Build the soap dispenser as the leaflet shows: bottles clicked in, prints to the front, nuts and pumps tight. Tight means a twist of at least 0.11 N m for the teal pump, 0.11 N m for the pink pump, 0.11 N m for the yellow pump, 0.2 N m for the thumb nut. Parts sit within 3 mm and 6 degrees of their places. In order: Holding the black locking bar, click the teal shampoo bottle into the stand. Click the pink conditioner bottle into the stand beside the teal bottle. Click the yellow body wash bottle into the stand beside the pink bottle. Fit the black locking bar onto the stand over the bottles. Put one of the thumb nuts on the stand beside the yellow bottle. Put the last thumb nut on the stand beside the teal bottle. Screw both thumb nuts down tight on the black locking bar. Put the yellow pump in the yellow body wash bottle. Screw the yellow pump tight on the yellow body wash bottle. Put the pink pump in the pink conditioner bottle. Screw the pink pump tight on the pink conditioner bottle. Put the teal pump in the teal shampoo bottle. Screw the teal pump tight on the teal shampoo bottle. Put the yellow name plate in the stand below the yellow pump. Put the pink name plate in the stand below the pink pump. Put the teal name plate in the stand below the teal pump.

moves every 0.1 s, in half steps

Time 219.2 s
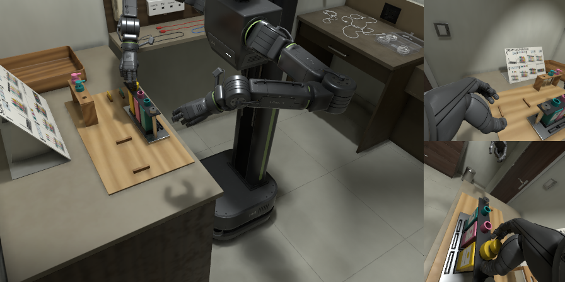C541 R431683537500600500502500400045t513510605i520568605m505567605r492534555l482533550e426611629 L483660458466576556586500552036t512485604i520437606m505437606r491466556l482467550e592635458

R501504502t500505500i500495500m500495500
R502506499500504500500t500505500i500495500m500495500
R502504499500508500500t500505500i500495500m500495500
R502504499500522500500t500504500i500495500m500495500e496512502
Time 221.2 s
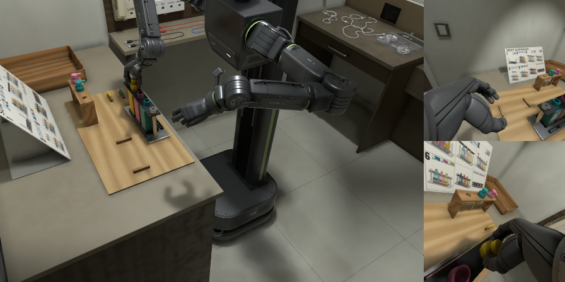C541 R431684536500600500421500561027t512518604i520558605m506558605r492535549l482534544e443591579 L484660458466576556586500552036t512485604i520437606m505437606r491466556l482467550e592635458

R502498504t502523494i499490498m500491498r499501499
Rt503519495i499492498m500493498l500501499
Rt502515496i499493498m499494498
Rt502513497i499495499m499495498r500501499
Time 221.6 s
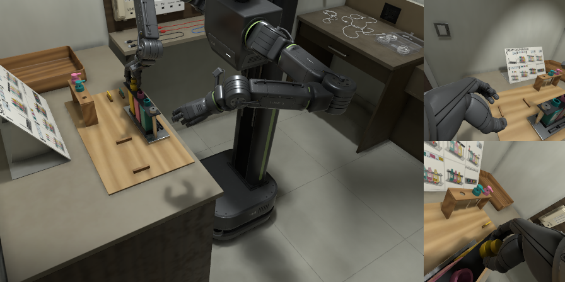C541 R431684536500600501425499566026t512519604i520558605m505557605r491535548l482535543e444591577 L484660458466576556586500552036t512485604i520437606m505437606r491466556l482467550e592635458

Rt502511498i499496499m499496499
Rt501506499i499498499m500498499
Rt500501500i500499500m501500500r500499500
R500498504500498500500t500499500i500501500m501501500
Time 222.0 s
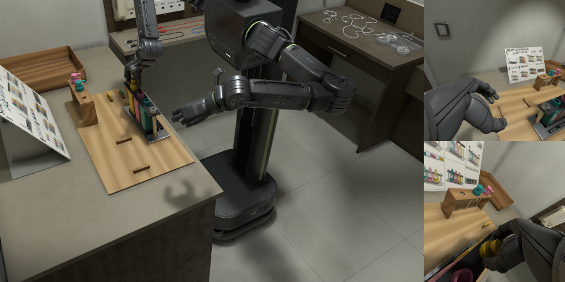C541 R431684537500600501424500565028t512518605i520559605m506558605r491536548l482535543e444591577 L484660458466576556586500552036t512485604i520437606m505437606r491466556l482467550e592635458

R500498504500496500500t500499500i500501500m500502500
R501498502t500498500i500502500m500502500
R503496501498496501500t500498500i500503500m500503500
R503494501498482501500t500493500i500508500m500508500r500500502l500498502
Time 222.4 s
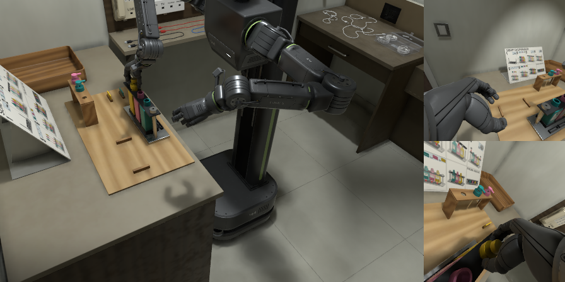C541 R431684536500600501423500563033t512515605i520561605m506561605r491535548l482535543e444591578 L484660458466576556586500552036t512485604i520437606m505437606r491466556l482467550e592635458

R503492501500458500500t500495500r500499505l500499502
R503494501500428500500l500498505
R504496503500402500500r500500502e474488557
R503498505500384500500r500500502l500500503e450506587
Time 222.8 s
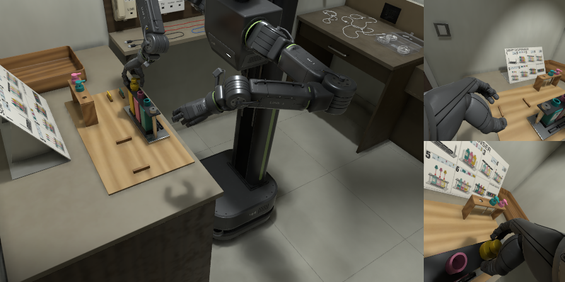C541 R431683536500600501403499524044t512511605i520567605m506567605r491534552l482533548e443588583 L484660458466576556586500552036t512485604i520437606m505437606r491466556l482467550e592635458

R503498505499376498500l501500501e440520608
R503500505499374498500l501500501e427550631
R502500504497372499500r500500502e423580651
R500500504498374501500l500500501e431602658
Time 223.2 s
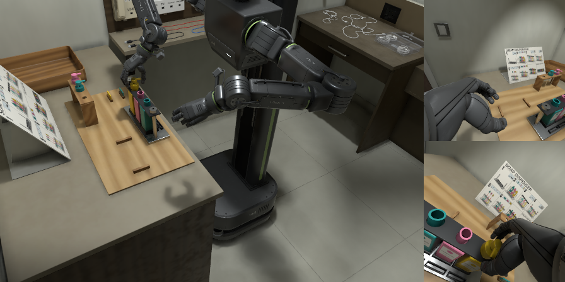C541 R432683536501600501409501459044t512511605i520567605m506567605r492534554l482533549e431595604 L483660458466576556586500552036t512485604i520437606m505437606r491466556l482467550e592635458

R498498505496378502500l500500501e455594645
R496498506496388502500r500500501e478572614
R498498505498402501500e491550584
R497498504497416499500e497534554
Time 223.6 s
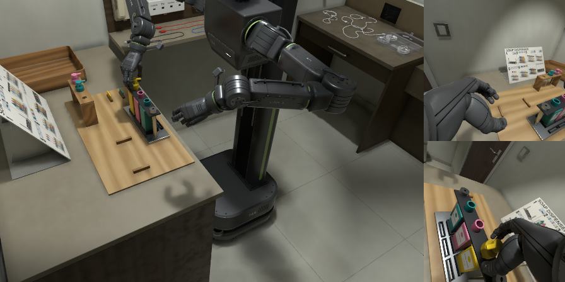C541 R432683537499600501461501408044t512511605i520567605m506567605r492534555l482533550e426608625 L484660459466576556586500552036t512485604i520437606m505437606r491466556l482467550e592635458

R496500502497430499500e498526534
R496500502497442499500
R499500503499450498500
R501498502500462500500
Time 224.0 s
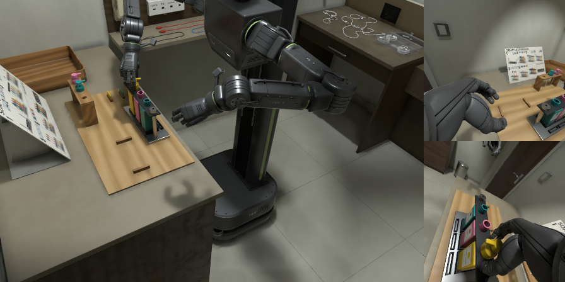C541 R431683537500600500492500400044t512511605i520567605m506567605r492534555l482533550e426611629 L483660458466576556586500552036t512485604i520437606m505437606r491466556l482467550e592635458

hold
hold
hold
hold
R501502502t500503500i500497500m500497500
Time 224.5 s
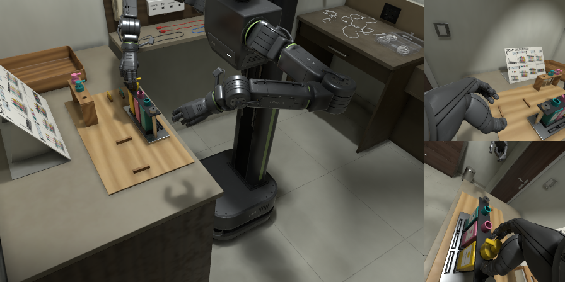C541 R431683537500600500501500400044t512511605i520567605m506567605r492534555l482533550e426611629 L483660458466576556586500552036t512485604i520437606m505437606r491466556l482467550e592635458

R500504500500502500500t500505500i500495500m500495500
R500504500500504500500m500495500
R502504499500508500500t500505500i500495500m500495500
R503504501500522500500t500505500i500495500m500495500e496516502
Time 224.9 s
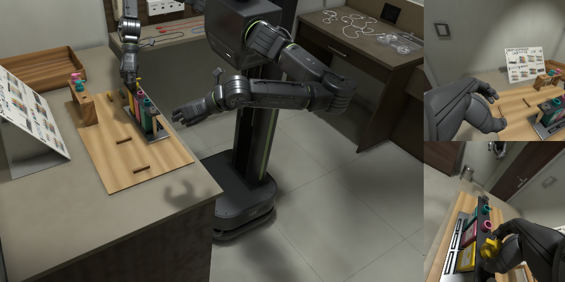C541 R431684536500600500498500400033t512516605i520562605m506562605r492534555l482533550e426611628 L483660458466576556586500552036t512485604i520437606m505437606r491466556l482467550e592635458

R503502501500540500500
R501500502500560500500t501506499m500497499
R499498503498574501500t502521494i499491498m499490496r500500498l500500499
R499498503498588501500t504533486i498484495m499483493l501500498
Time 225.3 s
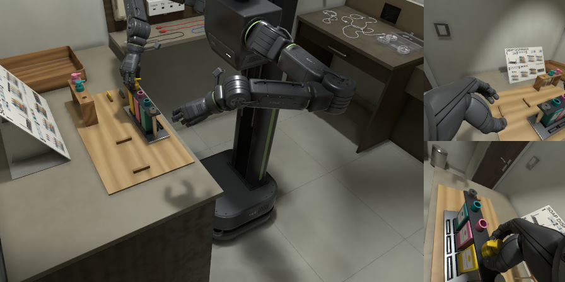C541 R431684536500600501470501405027t512520604i520560605m506560605r492534555l482533550e425614628 L484660458466576556586500552036t512485604i520437606m505437606r491466556l482467550e592636458

R498498501498598501500i498483495r500500498
R498498501498606501500t503529489m499483494r500500498l501500498e493500428
R498498501498608501500t502525491i498485496m499485495r500500498l501500498e503466403
R499498503498606501500t501520494i498489498m500489497r500500498e519432385
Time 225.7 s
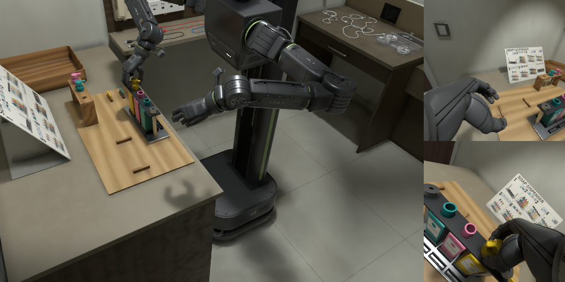C541 R431685536501600500416501445025t513520604i521558605m505558605r492534552l483533547e424614617 L483660458466576556586500552036t512485604i520437606m505437606r491466556l482467550e592635458

R500498504501604502500t500515496i498493498m500492498r500500498l500500498e536412375
R500498504501608502500t500511498i499495499m500494499r500500498l500500498e554404366
R498498505501614502500t500508498i499496499m500495498r500500498e571408365
R499498507501616502500t500505499i499498499m500496499r500500498l500501498e577426373
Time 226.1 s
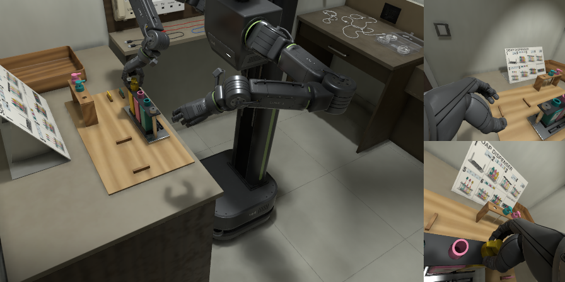C541 R431685536500600500400500507027t513519604i520558605m505559605r492534550l482533545e431599596 L484660458466576556586500552036t512485604i520437606m505437606r491466556l482467550e592635458

R499498507501614502500t500505499m500497499r500501499l500501499e576448389
R501498506501602502500t499504500i500499500m500498500l500501500e568466410
R502498504500584500500t499509499i500497500m500497499e547486436
R502498504500552500500t500514497i500495499m500495498
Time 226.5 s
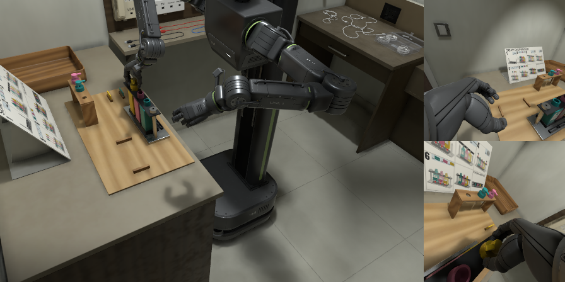C541 R431684536500600500421500561027t511518605i520559605m505558605r492535549l482534545e443591579 L484660458466576556586500552036t512485604i520437606m505437606r491466556l482467550e592635458

Rt502514497r500501499l500501499
R500500504500508500500t503508498i499497499m500497499
Rt503506499m500498500
Rt503506499i499498500m500499500
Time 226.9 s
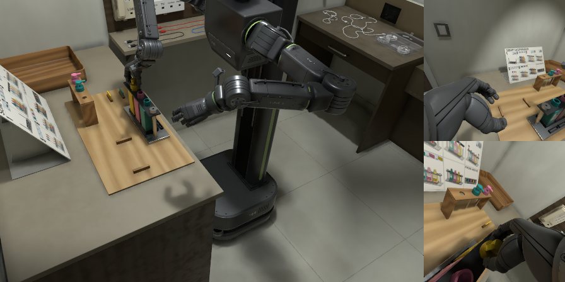C541 R431684537500600500425500566027t511518605i520558605m505558605r492536548l482535544e444592578 L484660458466576556586500552036t512485604i520437606m505437606r491466556l482467550e592635458

Rr500500501l500499501
R501498502500498500500t501503500i500499500l500500501
Rt499500500i500500499m500500499r500500499l500501500
R501498502500482500500t500499500i500501500m500501500r500500499l500501499
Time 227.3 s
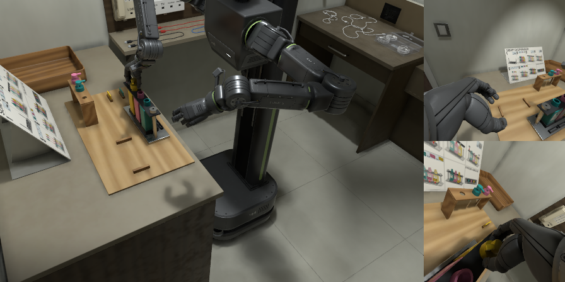C541 R431684537500600501424499565029t511517605i520559605m505558605r492536548l482535544e444592578 L483660458466576556586500552036t512485604i520437606m505437606r491466556l482467550e592635458

R503496501500458500500t500499500i500502500m500502500
R504494503500428500500t500498500i500502500m500503500
R504492505500400500500t500497500i500503500m500503500e480482556
R504494505500384500500t500494500i500507500m500507500r500499502l501498502e452504586
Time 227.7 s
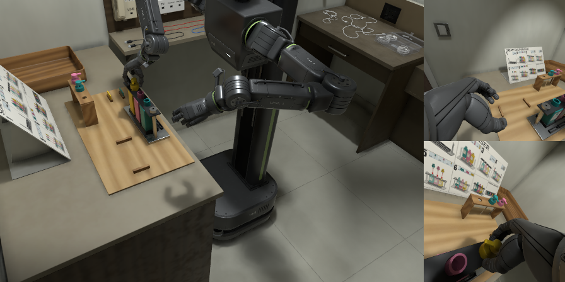C541 R431684536500600501403499526034t511515605i520562605m505562605r492535548l482535543e443589582 L484660458466576556586500552036t512485604i520437606m505437606r491466556l482467550e592635458

R504496503499374498500t501495500r500497503l500499503e440520608
R504498503497372499500m500505500r500499505l500498504e425550632
R504500503497372499500e423580651
R500498504498374501500r500500502l500500501e434596657
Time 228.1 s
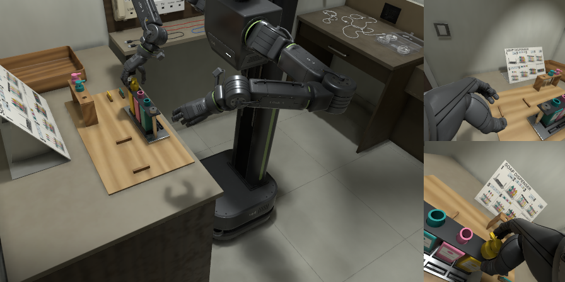C541 R432684536501600501412501452044t512511605i520567605m506567605r492534553l482533547e431595603 L483660458466576556586500552036t512485604i520437606m505437606r491466556l482467550e592635458

R496498506498378501500r500500503l501500503e458586641
R496498506498386501500e478568614
R498500505497398499500e491546584
R497500504497414499500e495540560
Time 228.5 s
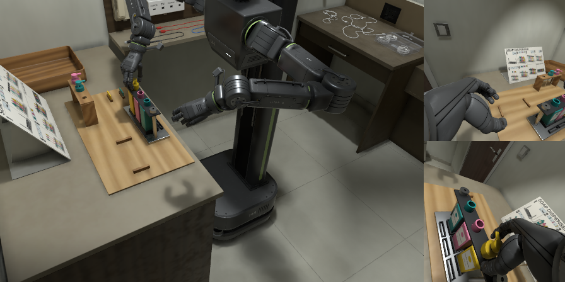C541 R432683537500600501461501408045t512510605i520568605m506568605r492534555l482533550e426607624 L483660459466576556586500552036t512485604i520437606m505437606r491466556l482467550e592635458

R496498502497430499500e496534539
R499498503497442499500
R499498503497450499500
R501498502498462501500
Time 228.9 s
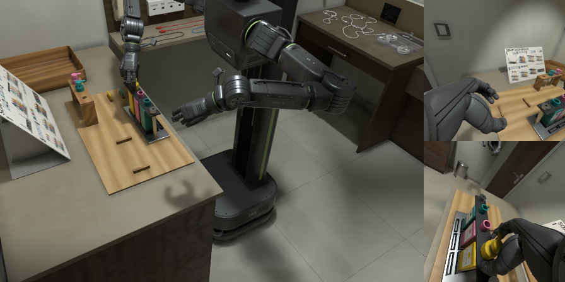C541 R431683537500600500495500400045t512510605i520568605m506568605r492534555l482533550e426611629 L483660458466576556586500552036t512485604i520437606m505437606r491466556l482467550e592635458

R501498502498478501500
R501500502
hold
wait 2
R501500502t500505500i500495500m500495500
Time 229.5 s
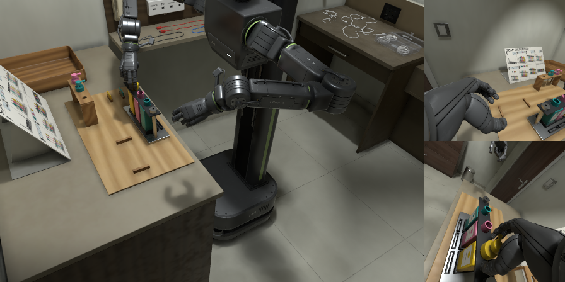C541 R431683537500600500501500400045t512510605i520568605m506568605r492534555l482533550e426612629 L483660458466576556586500552036t512485604i520437606m505437606r491466556l482467550e592635458

R500502500500502500500
R502504499500504500500t500505500i500495500m500495500
R502506499500508500500t500505500i500501500m500495500
R501504502500522500500t500505500m500496500e497510499
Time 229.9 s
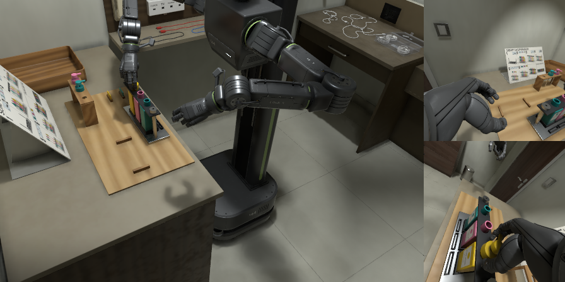C541 R431684536500600500499500400035t512516605i520564605m505562605r492534555l482533550e425612629 L484660458466576556586500552036t512485604i520437606m505437606r491466556l482467550e592635458

R501502502500540500500t500501500i499499500m500499500
R501500502500560500500t501514497i499490499m500494498r500500499l500500499
R501498502500574500500t504534486i498479495m499483493r500500498l500500498
R499498503498588501500t507548470i497472490m499474487
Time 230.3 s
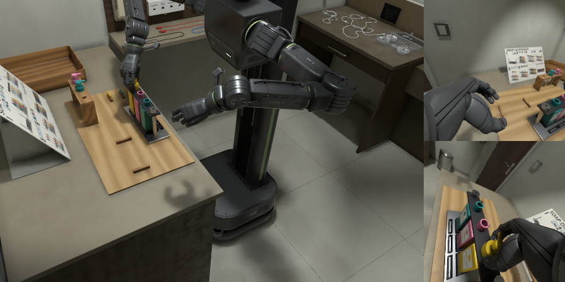C541 R431685536500600501469501405026t512521604i520560605m506560605r492534554l482533549e425614628 L483660458466576556586500552036t512485604i520437606m505437606r491466556l482467550e592635458

R499498503498600501500t507544473i497477492m499476488r500500497l500500498
R499496503498606501500t506540478i498480494m500478490l500500498e494498430
R499496503498606501500t503534484i500482495m505485494r500500498e504464405
R499496503499604503500t500527489i500486497m506490496r500500498l501500498e518432388
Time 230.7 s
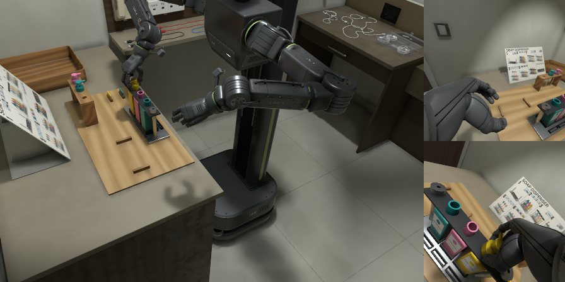C541 R431685536501600501426501433022t515522604i519559604m499555603r492534552l482533547e423615618 L484660458466576556585500552036t512485604i520437606m505437606r491466556l482467550e592635458

R501496502499604503500t498519494i499491499m505494498r500500498e534414376
R502498504499608503500t497513496i498495500m502495499r500500498l500501498e554404366
R500498504499614503500t498510498i498497500m502496500r499500498l500500498e573404364
R501498506501618502500t499507499i498497500m502497500r499501498e584418368
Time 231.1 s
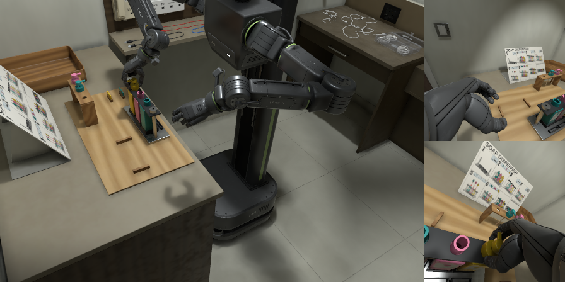C541 R431685536501600500400501498026t511520604i521560605m504558605r492534549l482534545e431599596 L483660458466576556586500552036t512485604i520437606m505437606r491466556l482467550e592635458

R499498507501616502500t500505499i498498500m501498500l500501499e579444386
R501496506501602502500t500504499m500499499e568466409
R500496504499582503500t500504499r500501501l500500501
R502496504499552503500t499504499r500500502l500499502
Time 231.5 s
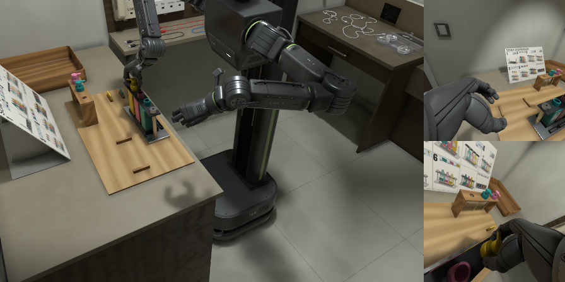C541 R431685536500600501418500557029t512518605i520561605m505558605r491535548l482535544e442592579 L484660458466576556585500552036t512485604i520437606m505437606r491466556l482467550e592635458

Rt499510498i499496499m500498499
R502498504500508500500t500516496i499493499m500495499r500500501
Rt501524493i499490498m500491498r500501499l500501499
Rt502526492i499489498m500490497
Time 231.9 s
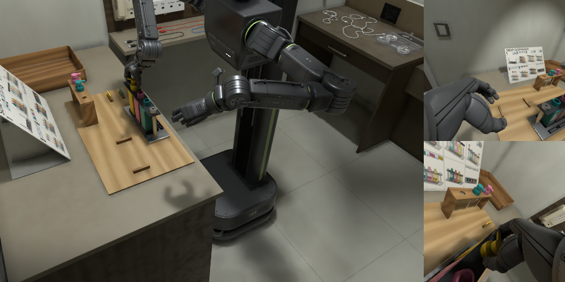C541 R431685536500600500425500566027t512519604i520559605m505557605r492535550l482534545e443593578 L483660458466576556586500552036t512485604i520437606m505437606r491466556l482467550e592635458

Rt501523493i499490498m500492497r500501498l501501498
Rt500512497i499495499m500496498r500500499l501500500
R502496504501496502500t500499500i500501500m500501500r500499501l500499501
R502496504501484502500t500499500e506492499
R504494503501464502500t500498500i500502500m500502500
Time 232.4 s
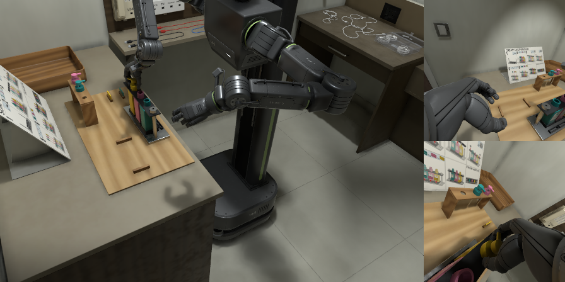C541 R431685536500600501424500565029t512518605i520560605m505558605r492535549l482534545e443592578 L483660458466576556586500552036t512485604i520437606m505437606r491466556l482467550e592635458

R503492501498440501500i499502500m500502500
R503492501498416501500t500498500i499503500m500503500
R503494501500400500500t500494500i500506500m500508500r500500502l500500501e471492565
R504496503500390500500i500506500l501499503e450512587
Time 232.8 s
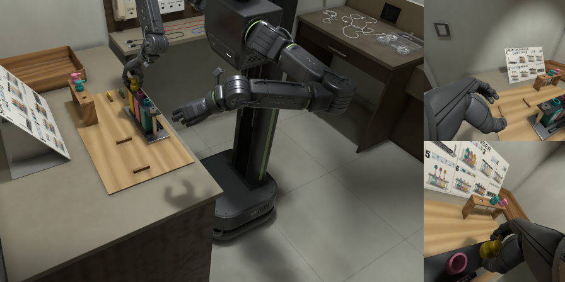C541 R431684536500600501403500525036t512515605i519565605m505562605r492534550l481534545e442589584 L484660458466576556586500552036t512485604i520437606m505437606r491466556l482467550e592635458

R502498504500388500500e445522599
R500498504497388499500i500501500r500500502l501500503e438542617
R502500504497388499500i500499500l500500501e435568630
R502500504498388501500r500500502l500500502e438588642
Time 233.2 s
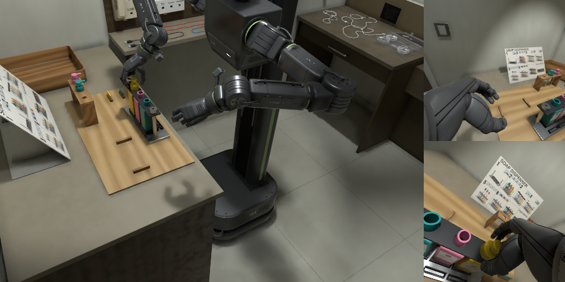C541 R432684536500600501409501459044t512511605i520569605m505567605r492534553l482533549e432595603 L484660458466576556586500552036t512485604i520437606m505437606r491466556l482467550e592635458

R498500505498392501500r500500502e455590634
R496498506498396501500e472580615
R496498506498406501500e487556586
R497498504497418499500r500500501e495536560
